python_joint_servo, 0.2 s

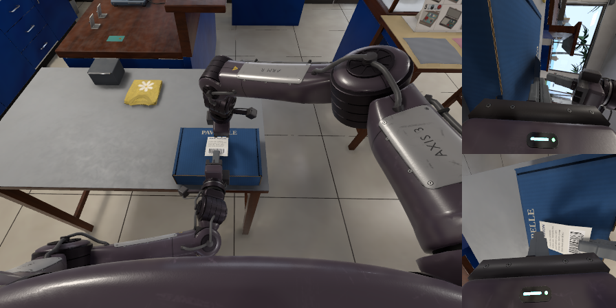R joints 89 -2 -114 60 -62 -5 65, 597 27 133, 28 0 -96, -96 1 -28, 0. L joints 19 23 -84 90 70 -28 -64, 509 48 113, 98 -2 -22, 22 -1 98, 0. Torso joints 843. Base. Head 0 57. Camera 126 1 720, 54 0 -84, 0 -100 0
right.servo_j([1.545, -0.031, -1.984, 1.050, -1.075, -0.081, 1.141])
right.gripper.move(0.000)
left.servo_j([0.323, 0.393, -1.466, 1.573, 1.226, -0.488, -1.121])
left.gripper.move(0.000)
torso.move(0.843)
base.move(0.000, 0.000, 0.000)
head.move(-0.001, 1.000)

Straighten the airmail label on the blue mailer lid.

right.servo_j([1.517, -0.080, -1.994, 0.978, -1.063, -0.075, 1.126])
left.servo_j([0.313, 0.388, -1.469, 1.551, 1.225, -0.474, -1.106])
